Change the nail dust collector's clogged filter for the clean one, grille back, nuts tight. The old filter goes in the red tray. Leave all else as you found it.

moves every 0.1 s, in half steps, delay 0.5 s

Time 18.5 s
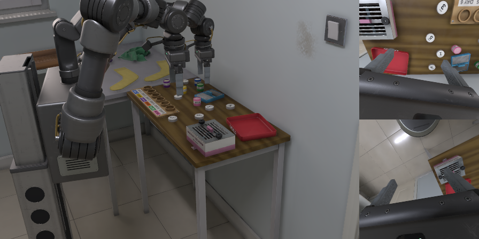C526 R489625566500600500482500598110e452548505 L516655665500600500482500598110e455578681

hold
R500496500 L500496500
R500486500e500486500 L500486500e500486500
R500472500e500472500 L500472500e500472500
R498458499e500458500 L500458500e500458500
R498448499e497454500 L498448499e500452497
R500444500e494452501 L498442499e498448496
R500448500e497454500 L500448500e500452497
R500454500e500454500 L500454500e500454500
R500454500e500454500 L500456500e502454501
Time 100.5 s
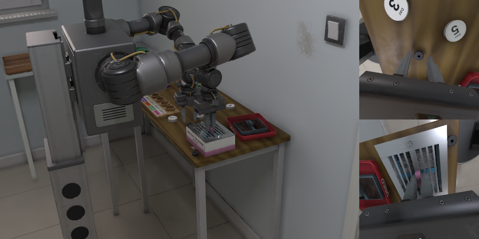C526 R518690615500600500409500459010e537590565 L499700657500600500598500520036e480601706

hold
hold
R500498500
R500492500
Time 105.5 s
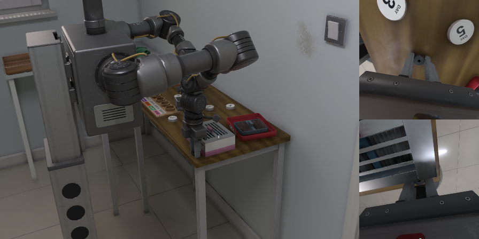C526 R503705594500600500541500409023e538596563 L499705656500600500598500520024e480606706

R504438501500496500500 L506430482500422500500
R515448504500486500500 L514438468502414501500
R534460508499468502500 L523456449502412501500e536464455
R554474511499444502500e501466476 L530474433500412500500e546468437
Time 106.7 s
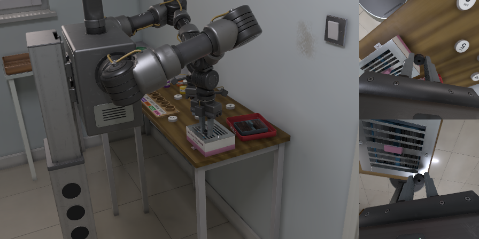C526 R516684597500600500578500437023e539576555 L507684640500600500527500596024e490588692

hold
hold
hold
R500502500 L498502499
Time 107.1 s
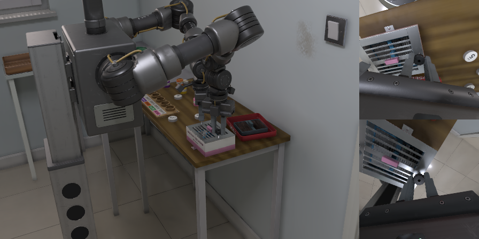C526 R526686599500600500591500458023e539576553 L511686631499600501502499600024e495590683

R500506500 L497506500
R502510501 L497510500
R502510501 L499510502
R500510500 L500510500
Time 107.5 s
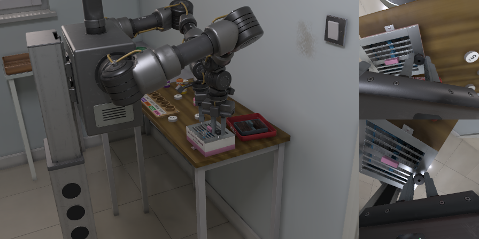C526 R525686599500600500591500458023e539577554 L511686631500600500502500600024e495591683

R498512499 L500510500
R500512500 L500510500
hold
R500500500
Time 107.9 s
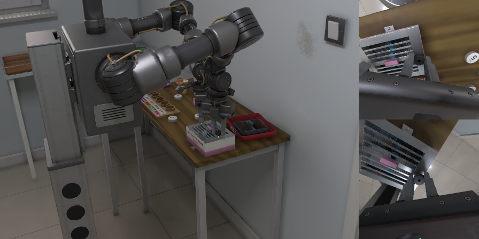C526 R526687599500600500591500458023e539578554 L511687631500600500502500600024e495592683

hold
hold
R500500500500544500500 L500500500500544500500
R500502500500588500500 L500502500500588500500
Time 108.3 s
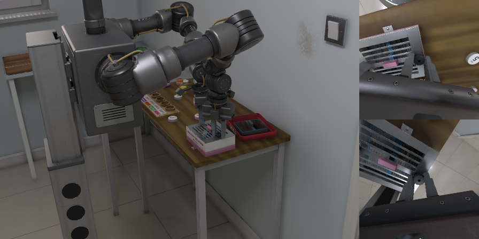C526 R526689599500600500591500458023e540580554 L511689631500600500502500600024e496594683

R500502500500616500500e508522489 L500502500500614500500e504482491
R500502500500618500500 L500502500500618500500
R498502499500618500500 L500502500500618500500
R498502499500618500500 L500502500500618500500
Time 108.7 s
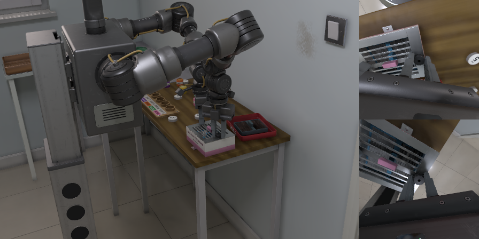C526 R526689599500600500590500457023e540580554 L511689631500600500504500600024e496594683

R498502499500618500500e507520490 L500502500500620500500e503482490
R498502499500618500500 L500502500500618500500
R498502499500620500500 L500502500500620500500
R499502502500618500500 L498502499500618500500
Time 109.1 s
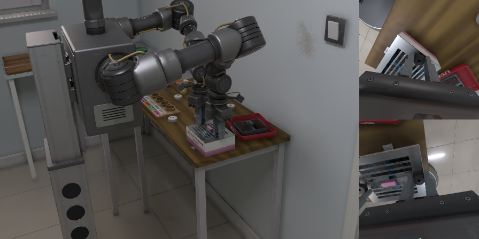C526 R526689599500600500537500407023e541583552 L511689631500600500571500571024e496591682

R499502502500616500500e505520494 L498502499500618500500e502482491
R499502502500618500500 L498502499500618500500
R499502502500620500500 L498502499500618500500
R499502502500618500500e506522492 L498502499500618500500e502484487
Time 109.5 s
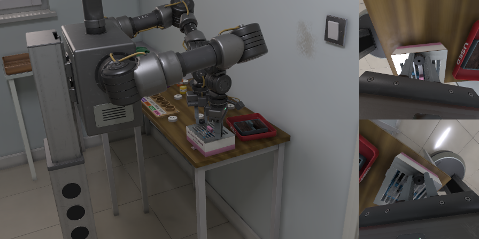C526 R526689599500600500459500409023e543587550 L511689631500600500600500499024e496588680

R499502502500616500500 L498502499500618500500
R500502500500618500500 L498502499500620500500
R500502500500618500500e503520492 L498502499500618500500e501484488
R500502500501612498500e502506497 L498502499500610500500
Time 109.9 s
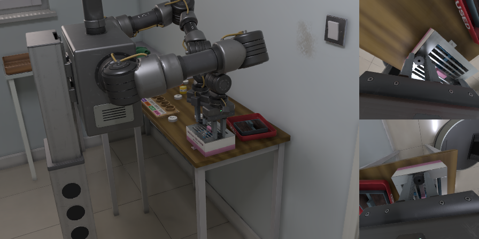C526 R526690599500600500406500466023e544592549 L511689631500600500569500428024e497585679

R500502500501574498500 L497502500500574500500
R500502500500534500500 L497502500499534502500
hold
hold
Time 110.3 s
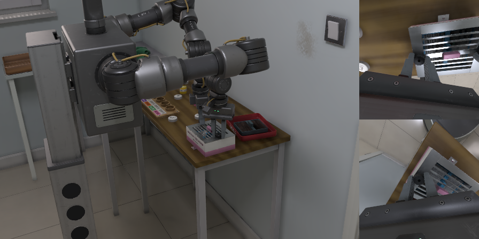C526 R525690599500600500410500543023e545596547 L511690631500600500497500400024e497582677

hold
R500500500500500500500 L500500500500500500500
hold
hold
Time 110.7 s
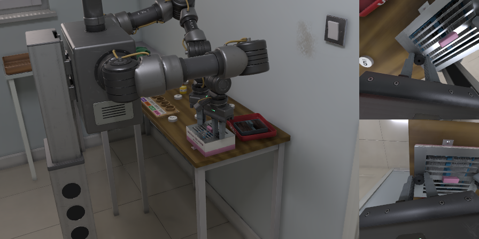C526 R525690599500600500436500577023e545597547 L511690631500600500455500411024e497579675

hold
R500500500500500500511 L500500500500500500511
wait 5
R500500500500482500500 L500500500500482500500
R500500500500440500500 L499500502500440500500
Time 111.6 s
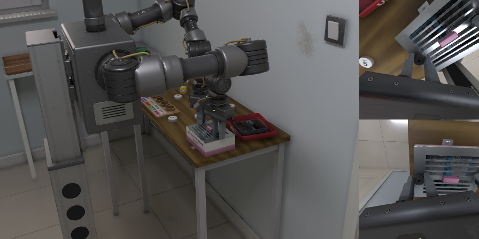C526 R525690599500600500437500577024e545597547 L511690631500600500455500411030e497579675

R500502500500402500500 L497500500500402500500
R499500502500384500500e497478508 L498500499500384500500e499514512
R499500502500382500500 L498500499500382500500
R500498500500380500500 L500500500502380501500
R498500499500380500500e494476508 L500500500500380500500e500518510
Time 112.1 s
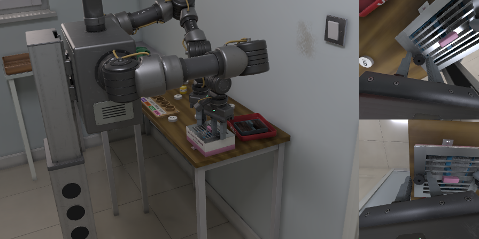C526 R525690599500600500434500575034e545597547 L511690631500600500458500409035e497579675

R500500500500380500500 L500500500500380500500
R500500500500380500500 L500500500500380500500
R500498500500382500500 L500500500500380500500e498516509
R500498500500382500500e493474510 L500500500500380500500
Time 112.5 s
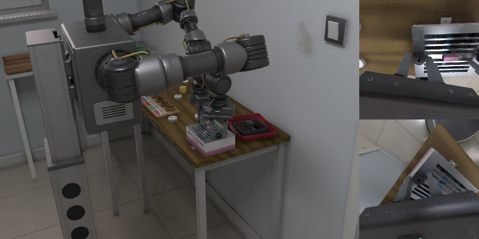C526 R525690599500600500401500515034e545594548 L511690631500600500526500403035e497582677

R500498500500380500500 L500500500500380500500
R498500499500380500500 L498500499500382500500
R500500500500382500500e493476510 L500498500500382500500e498514506
R500500500500382500500 L500498500500382500500
